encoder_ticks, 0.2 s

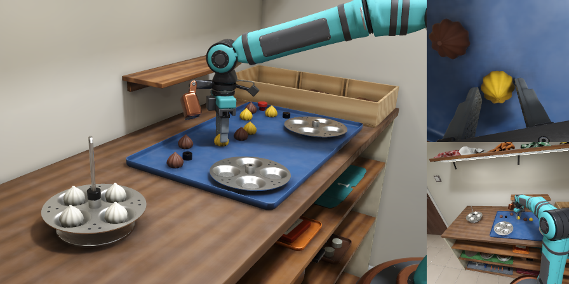R joints -26 8 102 0 70 -30, 653 290 34, 0 0 -100, -83 56 0, 43. Camera -189 1239 492, 63 -69 -35, -73 -69 3
1751,2136,3208,2047,2847,1709,43

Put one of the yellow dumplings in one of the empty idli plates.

1751,2138,3214,2047,2839,1709,40
